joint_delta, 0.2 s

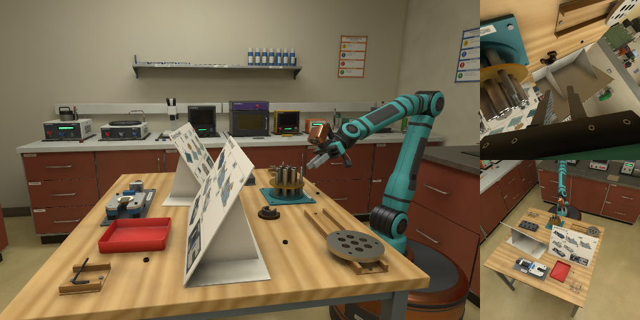R joints -38 -23 130 50 10 -31, 476 364 1000, 63 67 -40, -57 74 34, 26. Base. Camera 587 1414 1262, 15 -96 -23, -99 -15 0

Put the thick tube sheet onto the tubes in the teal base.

R367522525528327705500 B500500500
